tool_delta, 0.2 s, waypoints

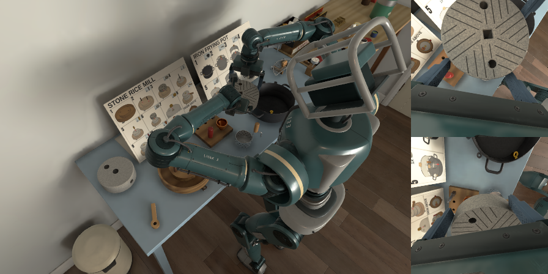R 174 779 865, -1 100 -5, 93 -1 -37, 110. L 128 794 748, 21 81 54, 93 0 -36, 110. Base. Camera 1032, 1 80 60, 100 -1 0

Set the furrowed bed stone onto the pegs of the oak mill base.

R486501495501495499500 L514500499501506500499
